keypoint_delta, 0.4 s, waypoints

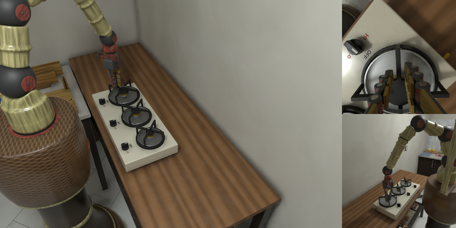R -311 866 1247, 0 100 0, 32 0 95, 21. Base. Camera 1008, -1 66 76, 100 1 0

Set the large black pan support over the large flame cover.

R499472498487501458514500540 B500500500
